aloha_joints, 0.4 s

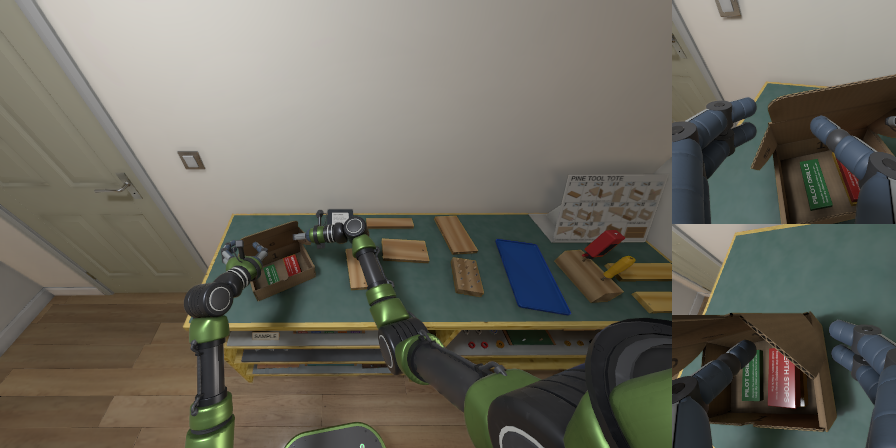R joints -7 26 74 71 -72 66, 728 17 160, 56 49 -67, 28 -87 -40, 62, tips 0 -32 145, 12 45 146, -12 48 146. L joints 0 -3 126 34 -62 63, 623 193 266, 93 18 -32, 12 -97 -19, 45, tips 0 31 145, 12 -31 147, -12 -31 147. Torso joints 682. Base. Camera 114 -12 840, 70 -10 -71, -15 -99 0
[0.005, -0.060, 2.206, 0.590, -1.087, 1.104, 0.36, 0.000, 0.031, 0.145, 0.012, -0.031, 0.147, -0.012, -0.031, 0.147, -0.122, 0.461, 1.299, 1.234, -1.256, 1.159, 0.49, 0.000, -0.032, 0.145, 0.012, 0.045, 0.146, -0.012, 0.048, 0.146, 0.682, 0.000, 0.000, 0.000]

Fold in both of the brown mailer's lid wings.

[0.113, -0.020, 2.064, 0.727, -1.042, 1.412, 0.36, 0.000, 0.032, 0.145, 0.012, -0.031, 0.147, -0.012, -0.031, 0.146, -0.168, 0.367, 1.463, 1.104, -1.117, 1.096, 0.37, 0.000, -0.032, 0.145, 0.012, 0.033, 0.146, -0.012, 0.031, 0.147, 0.682, 0.000, 0.000, 0.000]
